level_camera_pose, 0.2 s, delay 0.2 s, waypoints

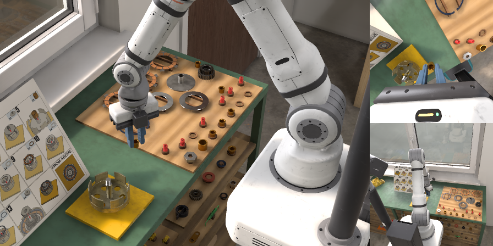R -100 1055 1126, 1 100 0, 88 -1 48, 18. Base. Camera 1192, 1 66 75, 100 -2 0
R475764532501600500588499548018 B500500500

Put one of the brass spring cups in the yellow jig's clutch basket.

R460765516500600499588500548011
